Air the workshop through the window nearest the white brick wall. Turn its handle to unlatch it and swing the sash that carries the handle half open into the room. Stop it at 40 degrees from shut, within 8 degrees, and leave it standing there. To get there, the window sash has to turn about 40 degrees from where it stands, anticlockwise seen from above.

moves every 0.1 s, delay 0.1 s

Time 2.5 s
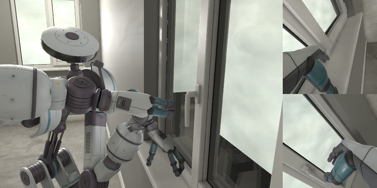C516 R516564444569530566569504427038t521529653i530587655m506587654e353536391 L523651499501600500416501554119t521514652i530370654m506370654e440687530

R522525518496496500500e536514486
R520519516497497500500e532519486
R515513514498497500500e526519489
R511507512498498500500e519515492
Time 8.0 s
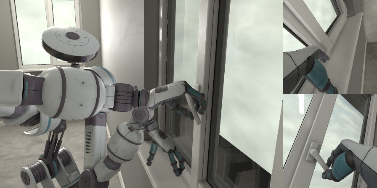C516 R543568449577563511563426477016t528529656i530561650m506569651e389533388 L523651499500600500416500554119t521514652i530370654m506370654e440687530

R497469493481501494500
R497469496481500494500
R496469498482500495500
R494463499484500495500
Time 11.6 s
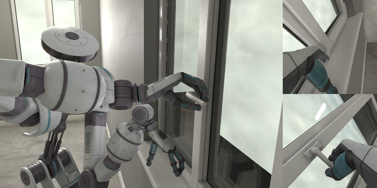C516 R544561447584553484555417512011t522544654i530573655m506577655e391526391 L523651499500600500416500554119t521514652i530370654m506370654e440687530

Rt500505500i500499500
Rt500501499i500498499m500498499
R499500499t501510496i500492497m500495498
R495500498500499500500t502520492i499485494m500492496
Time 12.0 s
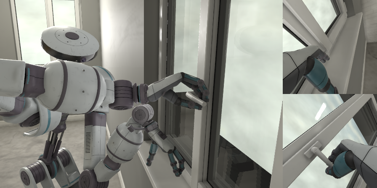C516 R544561447584553484555417512006t522547653i530570655m506577655e390526391 L523651499500600500416500554119t521514652i530370654m506370654e440687530

R490500496500497500500t503527489i499481493m500490496
R484499494500495500500
R479497491500494499500t502523490i499486494
R474496488500492499500
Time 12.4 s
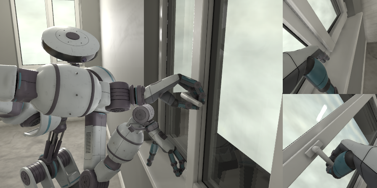C516 R539562445584553489554417516000t522551652i530565653m505573653e383531388 L523651499500600500416500554119t521514652i530370654m506370654e440687530

R470496485500490500500
R467496481500489500500
R464496477500488500500
R463496474500487500500
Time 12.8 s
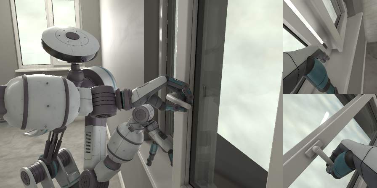C516 R529562441585553500551417523000t522551652i529565653m505573653e369541385 L523651499500600500416500554119t521514652i530370654m506370654e440687529

R464496474501487499500
R473497478501489500500
R481497483500492500500
R487496488500494500500
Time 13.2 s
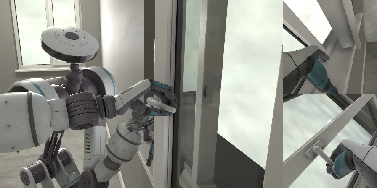C516 R516562432584553514547417530000t521551651i529564652m506570652e352562383 L523651498500600500416500554119t521514652i530370654m506370654e440687529

R489497489500495500500t503523491m501497499
R488497488500495500500
R482497481500493500500
R475496473500490500500i500487495m500496498
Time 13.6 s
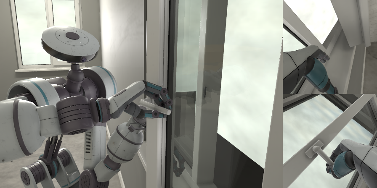C516 R512562428583553520545417534000t521552652i529565653m506571653e348573383 L523651499500600500416500554119t521514652i530370654m506370654e440687530

R473496469500489500500m500495498e483505505
R476496470500489500500e486497505 Le498499501
R481496475500490500500t503523490e492496502
R486496480500492500500t502522491i500488495e496498501
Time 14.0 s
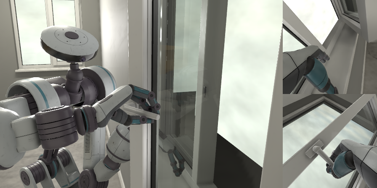C516 R502562417579553532539417541000t521551652i529565653m506570653e341576385 L523651498500600500416500554119t521514652i530370654m506370654e440687530

R489496484500494500500t501510497i500494498m500498499e498499500
R491496488500495500500t500499500i500500499m500501500e500499499
R494496492i500501500e500499500
Rt500500499m500501500
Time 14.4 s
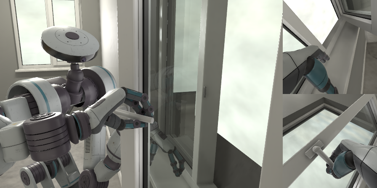C516 R498562411576552539535417543000t521548653i529565653m506571653e340576386 L523651499500600500416500554119t521514652i530370654m506370654e440687530

Ri500502500m500501500
Rt500502499i500502500m500503500
Rt500497499i500507500m500506500
Rt500490500i500512501m500510501
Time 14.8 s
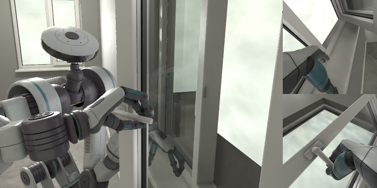C516 R498561411576552539535417543006t521545653i529568653m506574653e340575386 L523651499500600500416500554119t521514652i530370654m506370654e440687530

Rt501485500i501515501m500512501
Rt501484500i501514501m500513501
Rt500491501i501510501
Rm500503501
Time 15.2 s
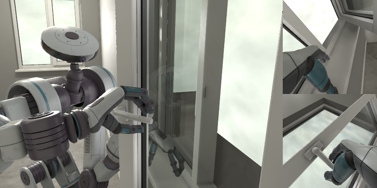C516 R497561411576552539535417544036t522530652i529584654m506588654e340575386 L523651499500600500416500554119t521514652i530370654m506370654e440687530

Rm500499500
R499500499i500501500
R495496497t500496500i500504500m500503500
R489492494t500493500i500508500m500507500
R479485489t500490500i500510500m500510500
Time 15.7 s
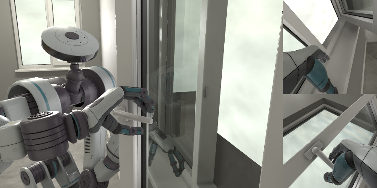C516 R497561410576552539535417544041t521527653i530589655m506589654e340576386 L523651499500600500416500554119t521514652i530370654m506370654e440687530

R471480485t500491500i500509500m500509500
R466476482
R466477482
R472480485
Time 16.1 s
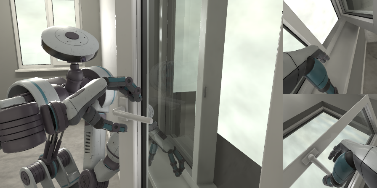C516 R486553405576552539535417544063t521517653i530600655m506600655e333577389 L523651499500600500416500554119t521514652i530370654m506370654e440687530

R479485489
R489492494
hold
hold
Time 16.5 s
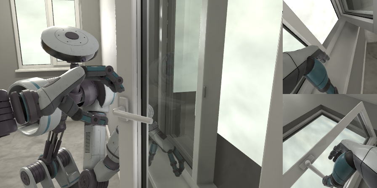C516 R477546400576552539535417544064t521516653i530600655m506601655e328578392 L523651499500600500416500554119t521514652i530370654m506370654e440687530

hold
hold
R500500500
R501500501
hold
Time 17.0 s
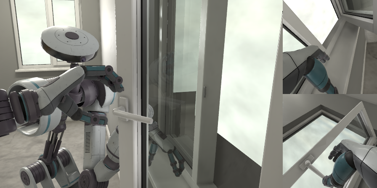C516 R477547400576552539535417544064t521516653i530600655m506601655e328578392 L523651499500600500416500554119t521514652i530370654m506370654e440687530

hold
hold
hold
hold
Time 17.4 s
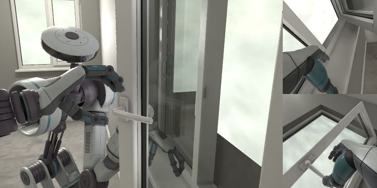C516 R477547400576552539535417544064t521516653i530600655m506601655e328578391 L523651499500600500416500554119t521514652i530370654m506370654e440687530

hold
hold
hold
hold
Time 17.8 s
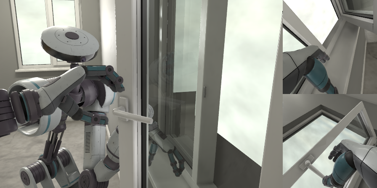C516 R477547400576552539535417544064t521516653i530600655m506601655e328578391 L523651499500600500416500554119t521514652i530370654m506370654e440687530

done
